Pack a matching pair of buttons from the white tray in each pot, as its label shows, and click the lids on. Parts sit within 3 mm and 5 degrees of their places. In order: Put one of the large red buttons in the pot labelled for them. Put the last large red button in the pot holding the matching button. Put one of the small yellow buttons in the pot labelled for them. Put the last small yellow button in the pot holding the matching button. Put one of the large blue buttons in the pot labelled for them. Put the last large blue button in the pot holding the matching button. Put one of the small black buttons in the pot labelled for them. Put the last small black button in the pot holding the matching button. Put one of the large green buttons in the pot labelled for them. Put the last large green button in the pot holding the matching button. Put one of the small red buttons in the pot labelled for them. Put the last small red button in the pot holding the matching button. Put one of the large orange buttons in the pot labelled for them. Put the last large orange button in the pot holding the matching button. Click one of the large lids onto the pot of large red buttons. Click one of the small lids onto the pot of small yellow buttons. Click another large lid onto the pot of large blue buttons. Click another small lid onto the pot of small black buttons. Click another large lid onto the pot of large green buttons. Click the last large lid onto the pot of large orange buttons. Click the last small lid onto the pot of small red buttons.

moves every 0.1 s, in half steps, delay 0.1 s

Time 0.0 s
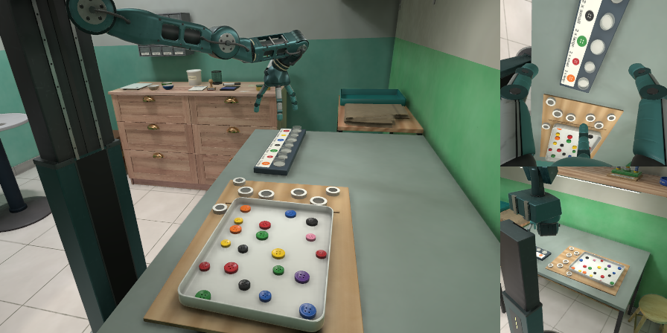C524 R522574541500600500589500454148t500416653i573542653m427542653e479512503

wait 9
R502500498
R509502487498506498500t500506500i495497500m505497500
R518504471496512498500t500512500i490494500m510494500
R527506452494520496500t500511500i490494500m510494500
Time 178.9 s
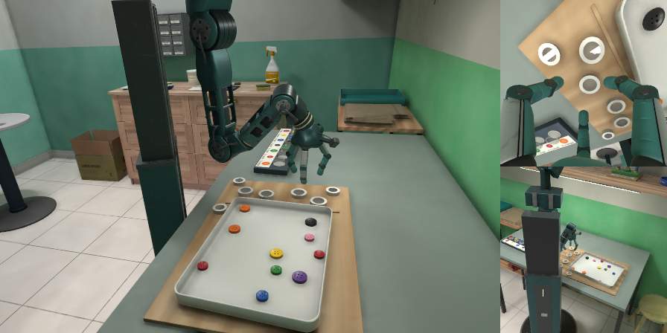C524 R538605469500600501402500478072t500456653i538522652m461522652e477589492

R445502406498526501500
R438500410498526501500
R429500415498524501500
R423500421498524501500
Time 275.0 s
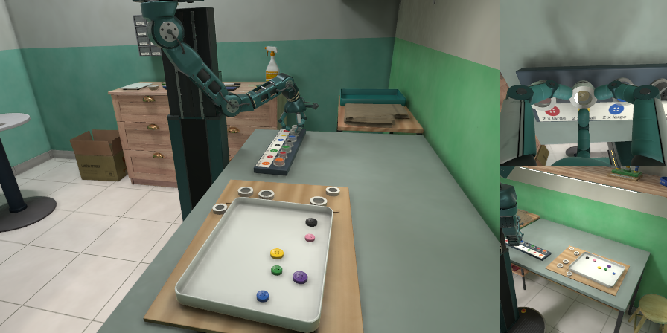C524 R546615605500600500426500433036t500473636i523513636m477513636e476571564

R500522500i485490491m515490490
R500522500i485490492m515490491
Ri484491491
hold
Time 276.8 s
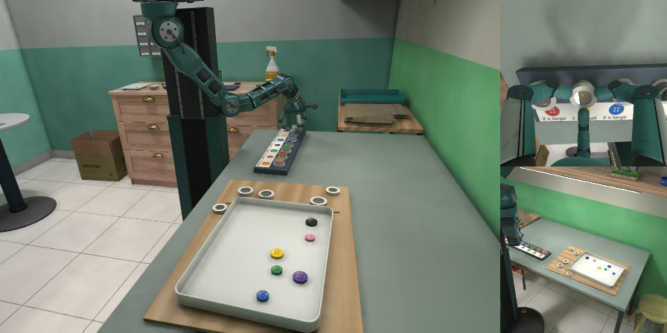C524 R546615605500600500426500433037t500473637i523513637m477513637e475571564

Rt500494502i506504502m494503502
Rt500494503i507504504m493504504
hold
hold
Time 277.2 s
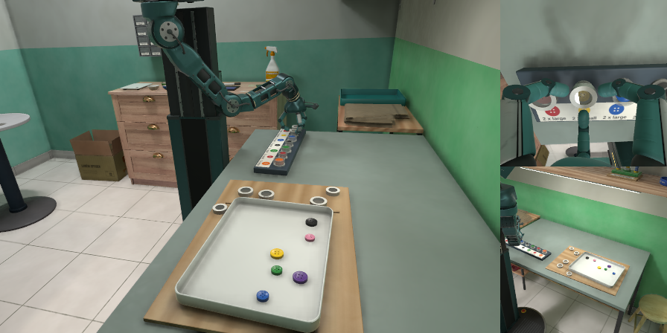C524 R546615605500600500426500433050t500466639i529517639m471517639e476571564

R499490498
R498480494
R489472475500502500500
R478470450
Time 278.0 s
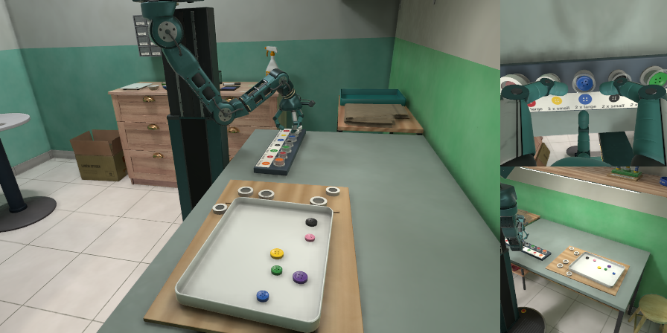C524 R538608587501600500423501436054t500465640i531518641m469518641e469577556

R457502402
R459500401498504501500
R459500401498506501500
R457502402498506501500
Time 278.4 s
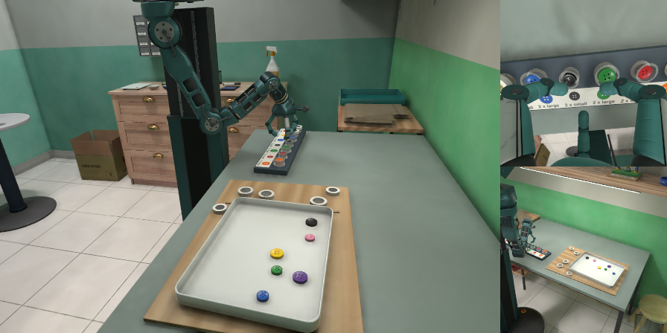C524 R529608566501600500421501439054t500465640i531518641m469518641e460583546

R457502402498506501500
R459500401498506501500
R460500402498506501500
R459500403498506501500
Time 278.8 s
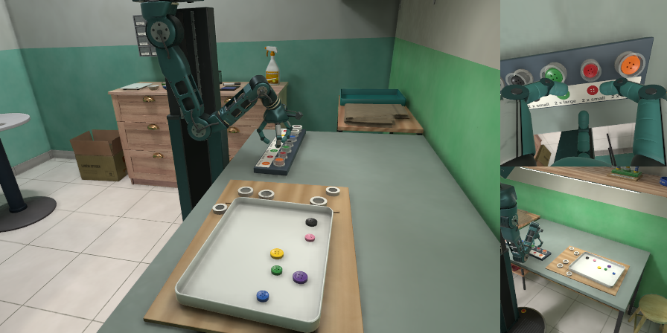C524 R520608544501600500418500442054t500465640i531518641m469518641e451586539

R459500403
R457500402501504502500
R459500401500506500500
R459500401498506501500
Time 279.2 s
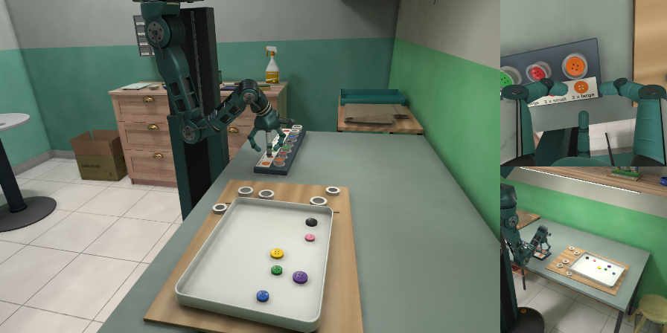C524 R511608523500600501416501445054t500465640i531518641m469518641e445587534

R457500402498506501500
R460500402498506501500
R460500402498506501500
R460500402498506501500
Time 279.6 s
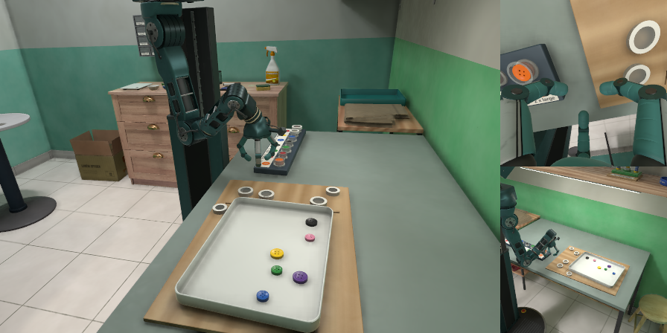C524 R502608501501600500414501449054t500465640i531518641m469518641e444587529

R461506406498506501500
R465514417498506501500
R473526439498504501500
R482534460498504501500
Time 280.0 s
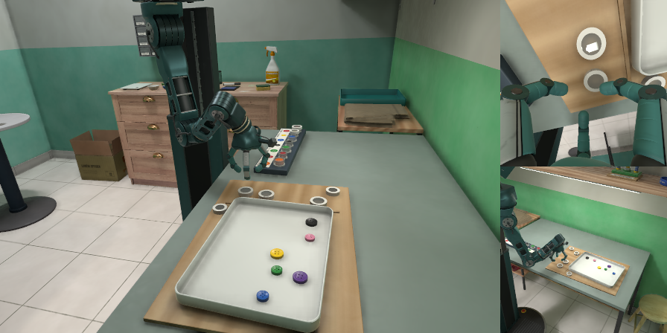C524 R493612481500600501412500453054t500465640i531518641m469518641e444585520

R490530479
R496520493
R500510500
hold
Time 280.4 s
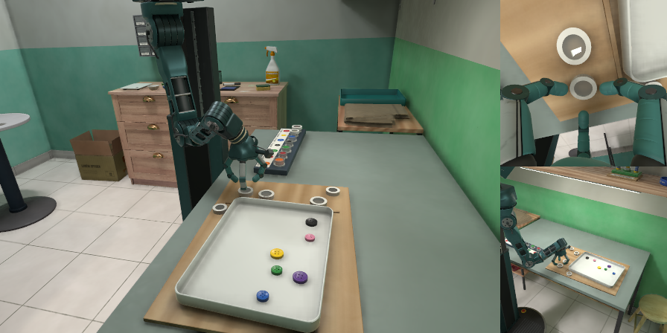C524 R492616478500600500411500454054t500465640i531518641m469518641e443585520

hold
R500500500
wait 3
R500506500
R500514500
R500524500
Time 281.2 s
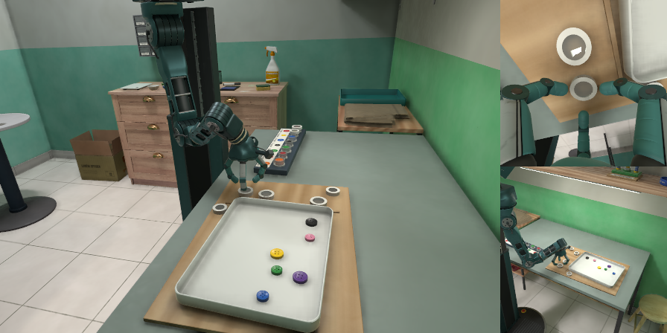C524 R492617478500600500411500454054t500465640i531518641m469518641e443585520

R500528500
R500524500
R500514500
R500506500
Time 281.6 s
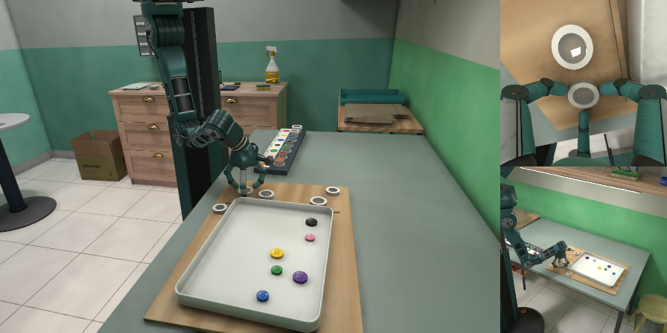C524 R492622478500600500411500454054t500465640i531518641m469518641e442586522

R500502500
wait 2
Rt500502498i497499496m503499496
Rt500506497i496497496m504497496
hold
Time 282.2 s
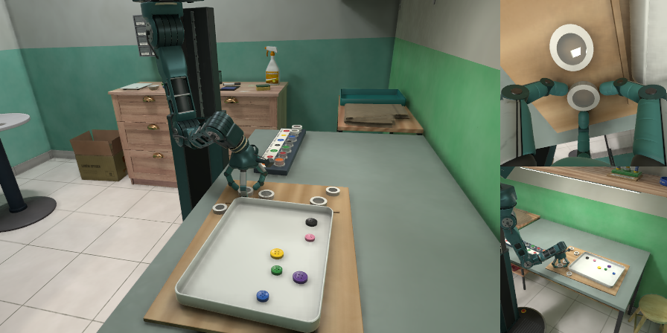C524 R492623478500600500411500454053t500466639i530517640m470517640e442586522

Ri496498499m504498499
Rt500500499
Rt500497502i500500499m502499499
Rt500500501i497498498m505497497
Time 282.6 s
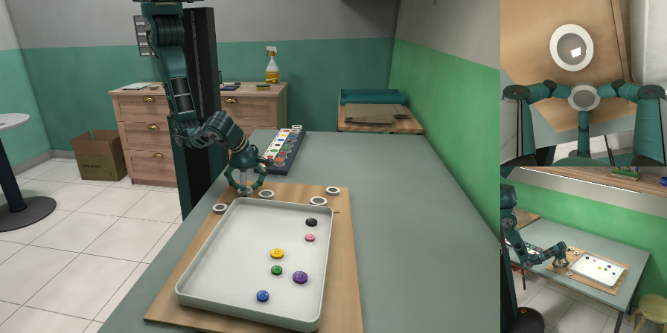C524 R492623478500600500411500454044t500470637i527515637m473515637e442586522

hold
Rt500503498i495497498m505497498
Rt500505497i494497498m506497499
hold
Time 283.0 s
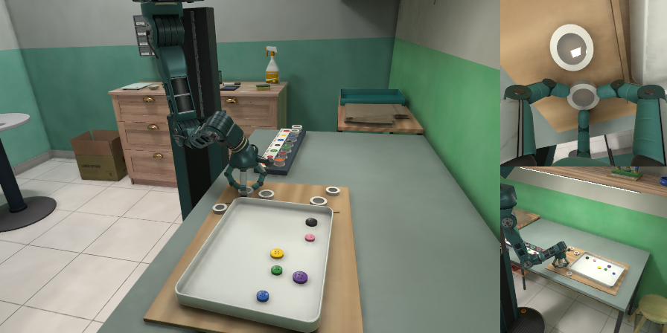C524 R492623478500600500411500454043t500469638i526515636m475514636e442586522

Rt500504497
Ri494496497
Rt500505497i493496497m507496497
R500500500
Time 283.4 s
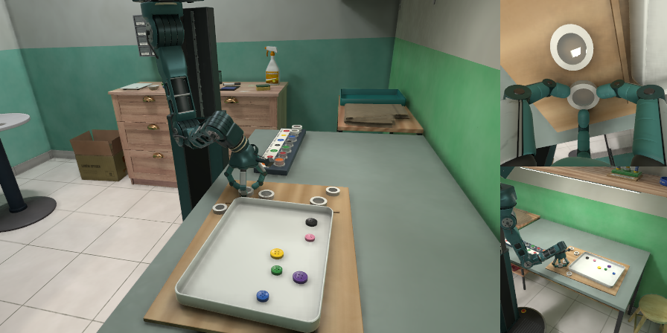C524 R492623478500600500411500454043t500469637i526515636m475514636e442586522

R500496500t500506497i491495496m509495496
R500488500
R500476500t500507497i490494495m510494495
R503454503
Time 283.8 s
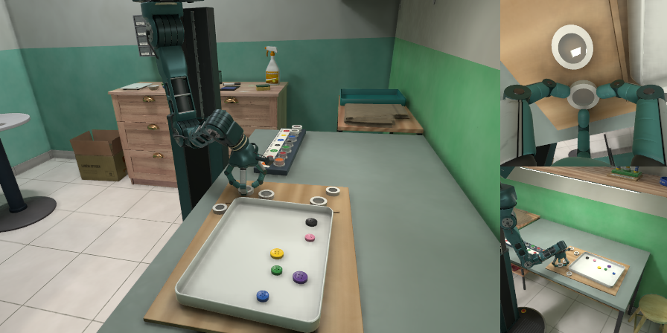C524 R492621478500600500411500454043t500469637i526515637m476514637e442586522

R506438510500498500500
R518444540
R532460573500496500500
R540480592
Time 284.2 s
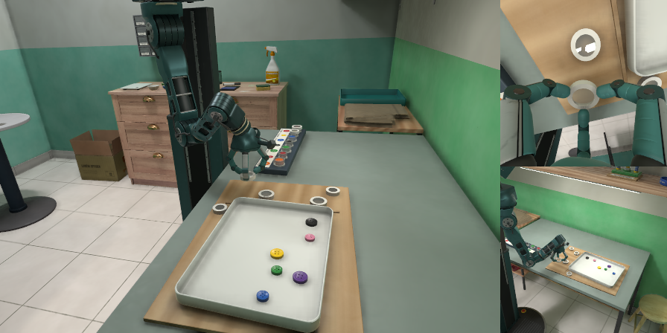C524 R495610484500600499412500453043t500469637i526515637m476514637e444585520

R541494597501496502500
R543500598
R543500598502496499500
R543500595
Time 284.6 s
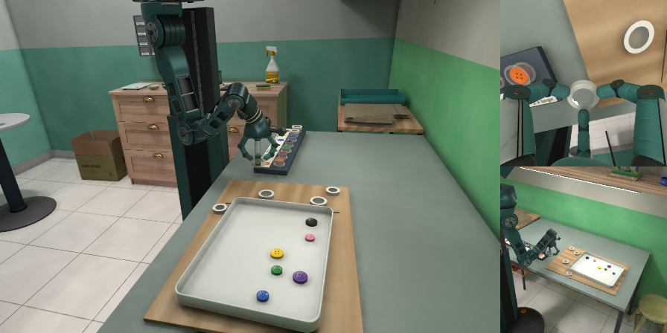C524 R504608505499600499413499451043t500469637i526515637m476514637e445587528

R543500595502496499500m511494494
R543500598502496499500
R543500598502496499500
R543500595502496499500
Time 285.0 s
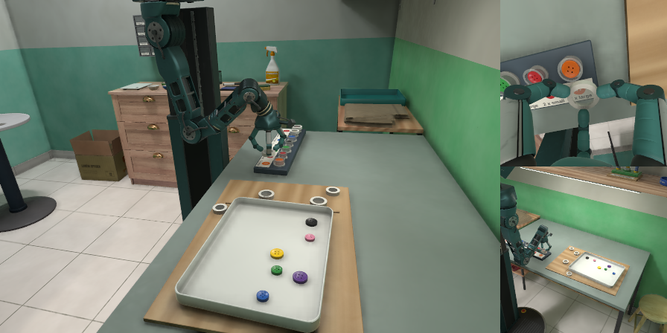C524 R513608526500600500414499448043t500469637i526515637m476514637e446587534

R543500595502496499500
R541500597
R543500598502496499500
R544500597
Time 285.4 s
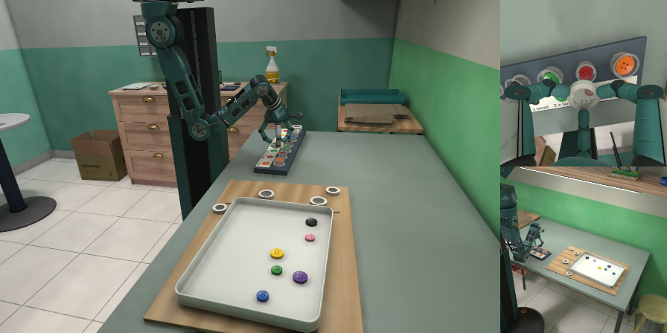C524 R523608547500600500416499446043t500469637i526515637m476514637e451586539

R543500595500496500500
R541500597500496500500
R543500595502496499500
R542500591502496499500
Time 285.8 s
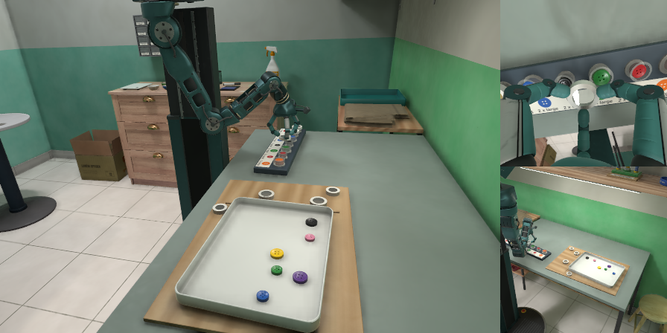C524 R533608571499600499418499443043t500469637i526515637m476514637e463582548

R536500585502496499500
R529502570
R522506553502498499500
R515508532t500506498i490493495m511493493
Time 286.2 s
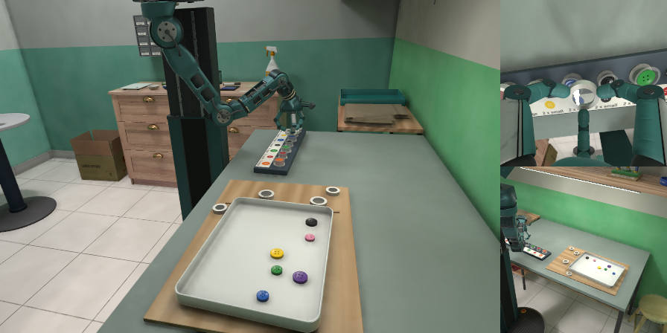C524 R540609586499600500419499442043t500469637i526515637m476514637e468578554

R509510516
R502506506
hold
Ri491493495m510494494
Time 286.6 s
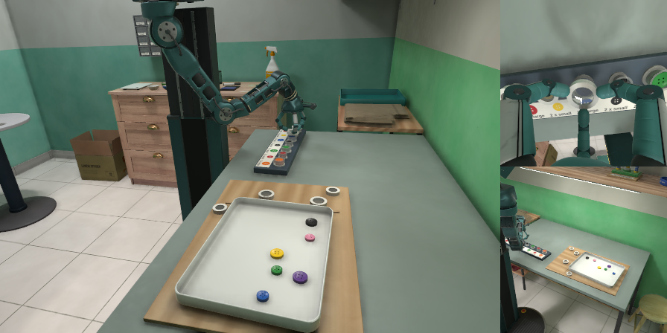C524 R541611589500600500419500441042t500468638i525515637m476514636e470577556

R500500500t500508496i491493494
Ri491493494
Ri491493495
Ri491493495
Ri491493495
Ri491493495
Ri491493495
Ri491492494m510493494
R497506500502500496500i491492494m510493494
R496512498503500495500i491492495m510493494
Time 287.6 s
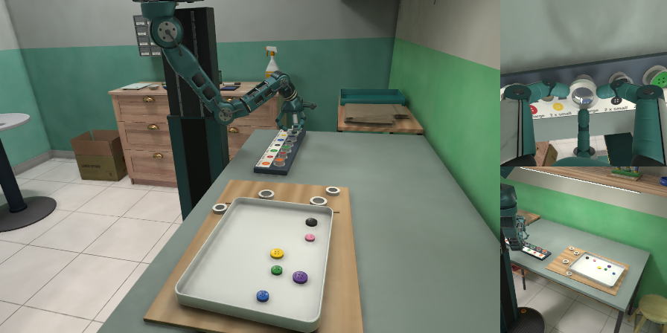C524 R541611589501600501419501441042t500468638i525515637m476514636e469578556

R494516500503500495500i491492495m510493494
R497518500i491492495m509493494
R498516501i491492494m509493494
R500512500i491492494m509493494
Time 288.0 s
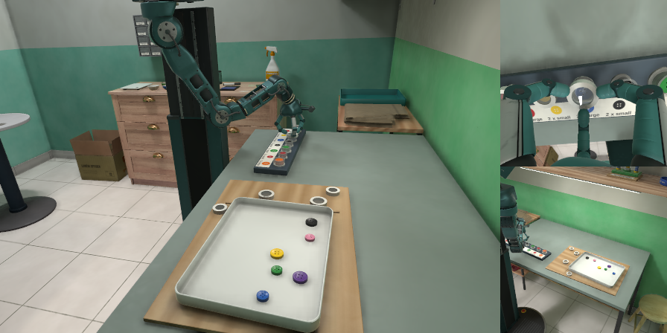C524 R541614589503600502419504441042t500468638i525515637m476514636e466579555

Ri491492494m509493494
Ri491492494m509493494
Ri491492494m509493494
Ri492492494m509493494
Rt500509495i490490493m511492493
R498508501t500512494i486488491m514490490
R498514501i486488491m515490490
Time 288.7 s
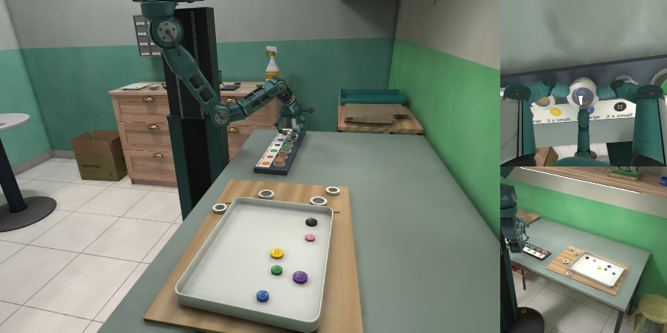C524 R541615589503600502419504441042t500468638i526515636m476514636e466579555

R497518500t500513494i486488491m515490490
R498522501i486488490m515489490
R498524501i486488490m515489490
Rt500513493i484491491m516491492
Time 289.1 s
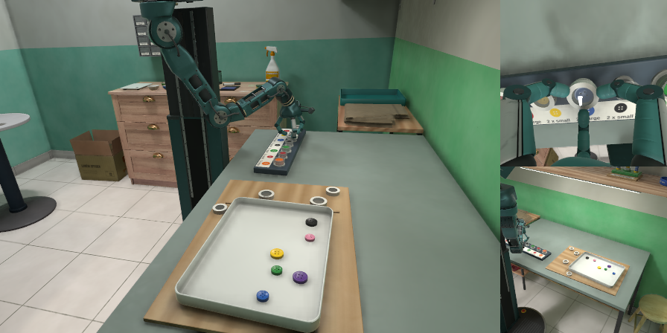C524 R541615589505600503419505441043t500468638i526515636m476514635e466579555

hold
hold
R498514501t500512494i485491493m514492493
R498508501i486492493
R498500501t500511495m513493494
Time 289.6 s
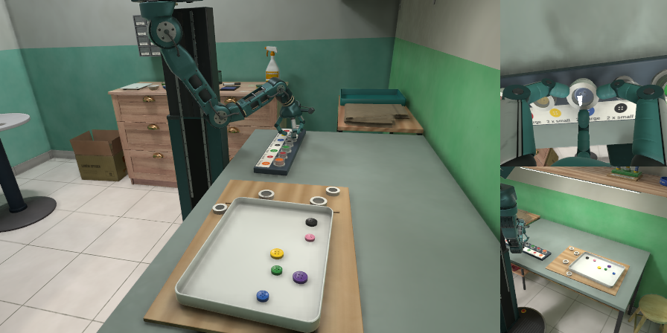C524 R541616589504600503419505441043t500468637i526515636m476514635e466579555

R498496501i487493494
R498494501
Rm512493493
Rm512493493
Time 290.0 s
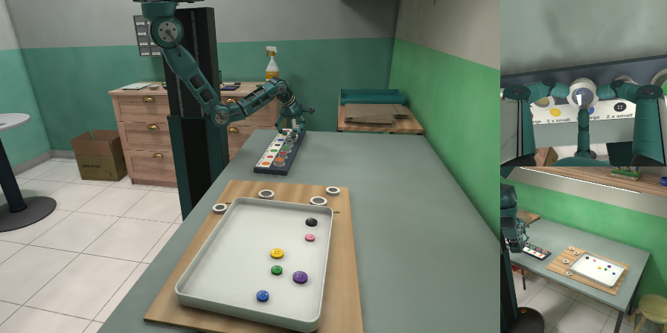C524 R541615589503600502419503441042t500468638i525515637m476514636e466579555

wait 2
R500498500t500505498i494496497m506496497
R500500500t500500499i499500500m501500500
Rt500499501i501500500m499500500
Rt500498503i502501500m498501500
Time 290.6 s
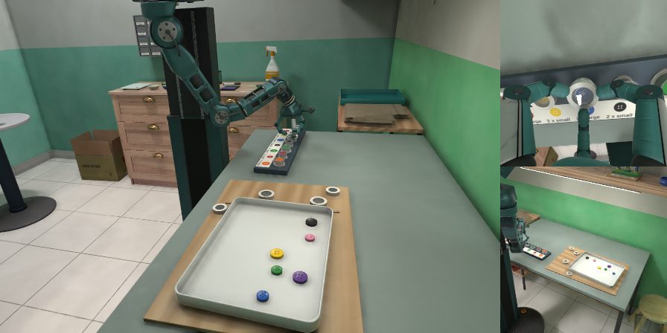C524 R541615589503600502419504441042t500468638i526515637m476514637e466579555

Ri503502500m497502500
Rt500499501i503502501m495503501
R499500498t500502497i501501500m497502500
R499490498t500502496
R501480492
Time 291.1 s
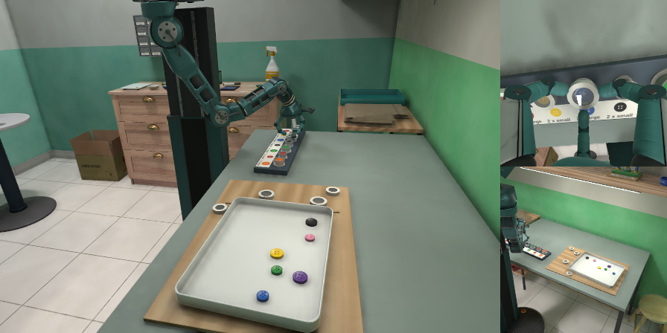C524 R541615589503600502419504441049t500467640i528516637m472516637e466579555

R507476468500502500500
R510478441500506500500
R515484416500508500500
R519494399500510503500i500500499
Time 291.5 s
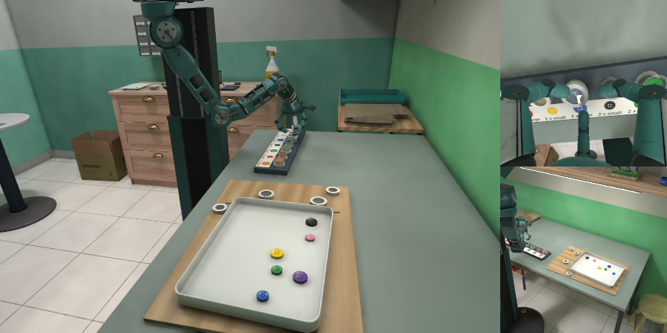C524 R542611582503600502418504443048t500468637i528516637m472516637e467579553

R519500394500512503500
R519500394498512501500
R519500394498512501500
R519500394500512500500
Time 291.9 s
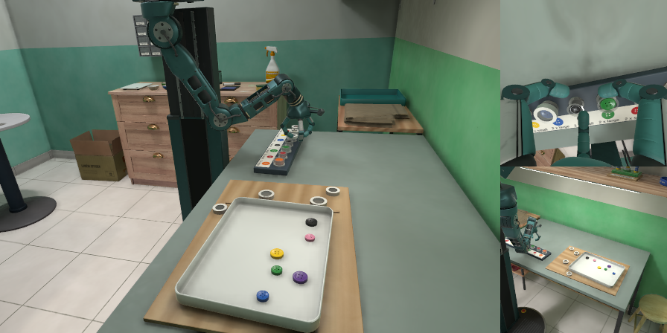C524 R546610557502600502413503451048t500468637i528516636m472516637e470579542

R519500394500512500500
R519498394498512501500
R519498394498512501500
R519500394498512501500
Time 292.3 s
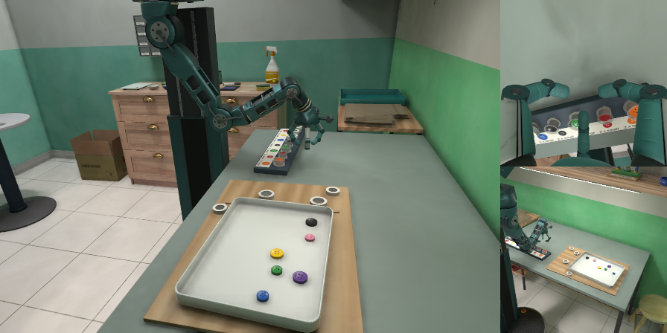C524 R550610534502600502409502459048t500468637i528516636m472516637e473576533

R518500395498512501500
R519500394497512500500
R519500394499512498500
R518500395500512500500
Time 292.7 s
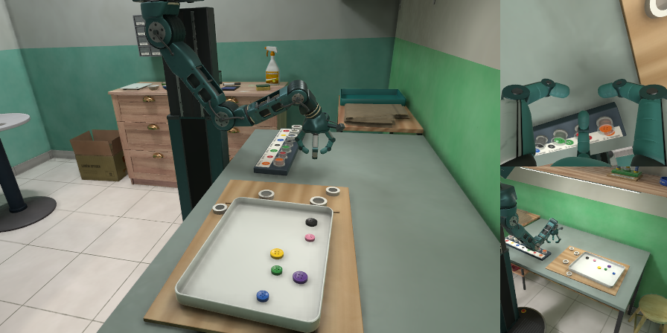C524 R555610511501600501406501467048t500468637i528516636m472516637e478571523

R518498395498512501500
R519500396497512500500
R519506399499512498500
R517514409500512500500
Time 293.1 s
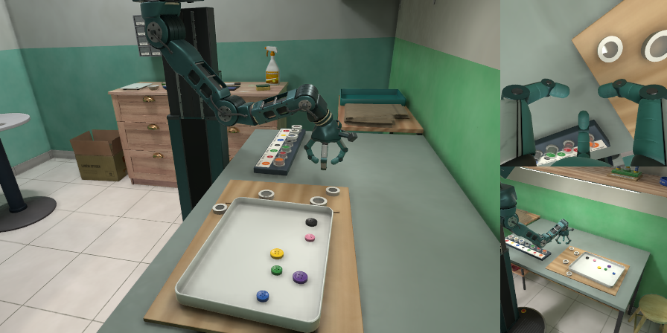C524 R558610490500600501403501475048t500468637i528516636m472516637e483565514

R512524431498510501500
R507532457497508500500
R504530478497506500500
R502520493
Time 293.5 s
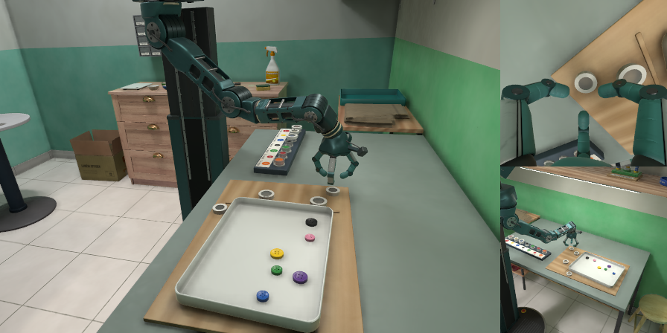C524 R561615475500600501402500483048t500468637i528516636m472516637e487556506

R499510498
hold
hold
hold
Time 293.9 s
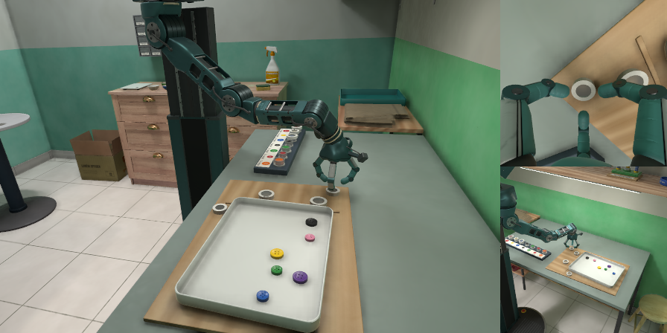C524 R561618474500600500401500484048t500468637i528516636m472516637e487556505

hold
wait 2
R501506502
R501512502
R498518501
